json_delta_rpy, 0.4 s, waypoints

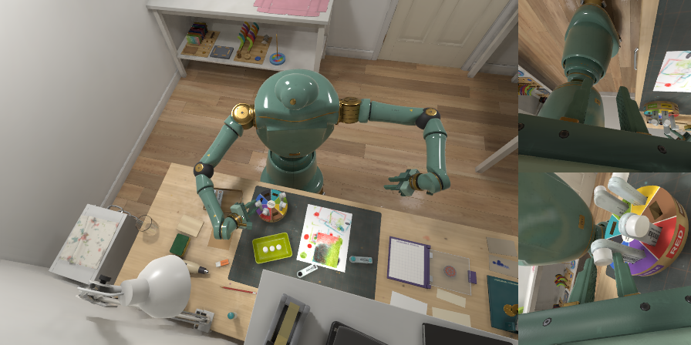R 485 -209 876, -67 59 -44, 68 25 -69, 23. L 429 393 935, -36 -45 -82, 79 -61 0, 34. Base. Camera 928 -88 2060, -46 -7 -89, 1 100 -9

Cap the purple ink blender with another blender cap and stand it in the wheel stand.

{"right": {"position": {"x": 0.2, "y": 0.5, "z": -19.1}, "rotation": {"roll": 0.0, "pitch": 0.2, "yaw": 0.0}, "grip": 0.31}, "left": {"position": {"x": 0.1, "y": -0.1, "z": -0.1}}, "base": {"forward": -0.1, "left": -0.1, "turn_left": 0.0}}
